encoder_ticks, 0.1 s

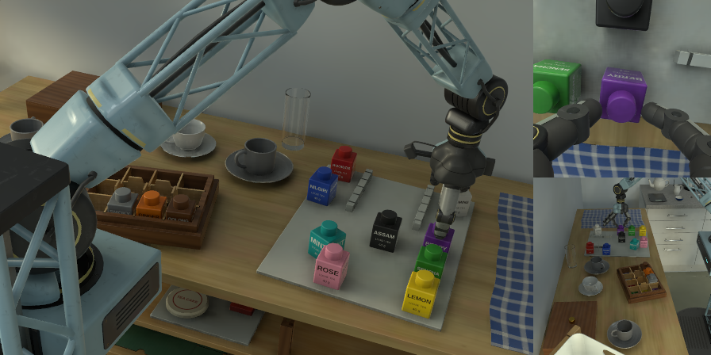R joints 41 47 7 84 -6 49 -38, 674 -462 98, 0 0 -100, 99 10 0, 39, tips 0 -33 176, 30 125 157, 0 30 178, -30 125 157. Torso joints 582. Base. Camera -494 -529 849, 79 31 -53, 40 -91 7
2518,2588,2124,3009,1975,2601,1613,39,0,-33,176,30,125,157,0,30,178,-30,125,157,582,0,0,2048

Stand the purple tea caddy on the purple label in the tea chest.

2518,2593,2124,3012,1974,2592,1613,28,0,-28,176,30,124,157,0,25,178,-30,124,157,582,0,0,2048
